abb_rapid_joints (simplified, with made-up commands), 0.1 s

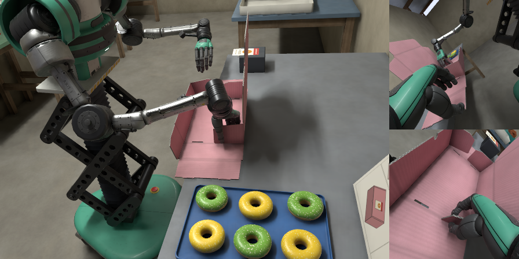R joints 34 25 -25 82 61 -88 -67, 491 -161 824, 1 -11 -99, 4 99 -11, 24, tips 15 42 122, 21 54 121, 2 108 126, -12 109 120, -28 79 109. L joints -5 38 14 92 106 -94 -91, 349 291 858, 6 -50 -86, -8 86 -50, 44, tips 15 -17 124, 21 -76 125, 4 -77 125, -12 -77 121, -28 -78 110. Torso joints 295. Base. Camera 625 -989 1442, -21 80 -56, 98 19 -10
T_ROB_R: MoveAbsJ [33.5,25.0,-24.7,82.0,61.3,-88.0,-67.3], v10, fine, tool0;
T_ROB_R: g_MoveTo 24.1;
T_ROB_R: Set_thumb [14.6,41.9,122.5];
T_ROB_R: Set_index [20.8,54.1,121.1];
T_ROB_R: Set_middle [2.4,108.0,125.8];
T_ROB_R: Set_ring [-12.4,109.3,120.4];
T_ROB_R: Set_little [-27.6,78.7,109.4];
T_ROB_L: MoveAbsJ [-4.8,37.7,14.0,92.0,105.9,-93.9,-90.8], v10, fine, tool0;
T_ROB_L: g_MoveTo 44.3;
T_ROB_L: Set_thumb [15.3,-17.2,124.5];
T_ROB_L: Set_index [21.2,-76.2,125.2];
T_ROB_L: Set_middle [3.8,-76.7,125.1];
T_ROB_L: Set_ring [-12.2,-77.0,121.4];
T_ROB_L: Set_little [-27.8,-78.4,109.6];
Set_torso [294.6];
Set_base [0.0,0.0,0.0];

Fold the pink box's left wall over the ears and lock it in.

T_ROB_R: MoveAbsJ [34.0,24.5,-26.2,80.6,59.8,-88.1,-67.0], v80, fine, tool0;
T_ROB_R: g_MoveTo 9.2;
T_ROB_R: Set_thumb [17.8,53.7,117.9];
T_ROB_R: Set_index [20.9,46.3,118.0];
T_ROB_R: Set_middle [2.2,111.4,125.4];
T_ROB_R: Set_ring [-12.3,109.5,120.3];
T_ROB_R: Set_little [-27.5,79.3,109.4];
T_ROB_L: MoveAbsJ [-2.0,36.1,10.0,85.9,103.3,-93.3,-95.5], v300, fine, tool0;
T_ROB_L: Set_thumb [15.4,-16.9,124.5];
T_ROB_L: Set_index [21.3,-76.3,125.3];
T_ROB_L: Set_ring [-12.1,-77.1,121.4];
T_ROB_L: Set_little [-27.8,-78.5,109.6];
